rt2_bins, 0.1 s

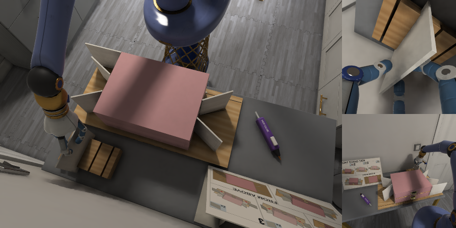R 746 -59 146, 40 2 -91, -6 100 0, 30, tips 0 -20 147, 21 12 146, -21 12 146. Base. Camera 756 323 807, -32 -18 -93, -40 92 -4

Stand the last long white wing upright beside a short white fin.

0 128 128 127 128 128 128 216 128 129 128 127 128 128 129 127 128 128 128 128
